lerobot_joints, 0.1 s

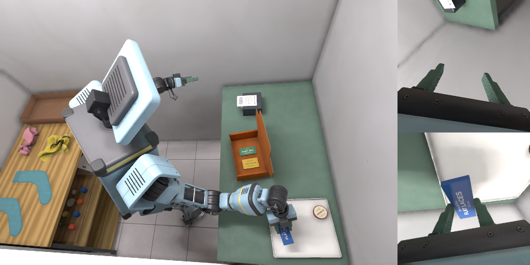R joints 37 18 40 95 -28 -109 61, 331 -650 98, -16 -43 -89, 89 -44 5, 42. L joints 26 23 -13 129 13 -61 51, 530 213 231, 92 -22 -33, 0 84 -54, 79. Torso joints 483. Base. Camera 125 -663 1229, 18 49 -85, 77 -61 -19
{"right_j1.pos": 37.1, "right_j2.pos": 17.6, "right_j3.pos": 40.2, "right_j4.pos": 95.2, "right_j5.pos": -27.8, "right_j6.pos": -109.3, "right_j7.pos": 61.2, "right_grip.pos": 38, "left_j1.pos": 25.7, "left_j2.pos": 23.0, "left_j3.pos": -12.6, "left_j4.pos": 128.9, "left_j5.pos": 12.8, "left_j6.pos": -61.2, "left_j7.pos": 51.2, "left_grip.pos": 72, "t1.pos": 482.7, "forward.pos": 0.0, "left.pos": 0.0, "turn_left.pos": 0.0}

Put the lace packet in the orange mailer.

{"right_j1.pos": 37.8, "right_j2.pos": 10.4, "right_j3.pos": 40.0, "right_j4.pos": 105.5, "right_j5.pos": -32.2, "right_j6.pos": -110.0, "right_j7.pos": 50.3, "right_grip.pos": 37, "left_j1.pos": 25.6, "left_j2.pos": 23.1, "left_j3.pos": -12.6, "left_j4.pos": 128.8, "left_j5.pos": 12.9, "left_j6.pos": -61.1, "left_j7.pos": 51.2, "left_grip.pos": 72, "t1.pos": 482.9, "forward.pos": 0.1, "left.pos": 0.1, "turn_left.pos": 0.0}
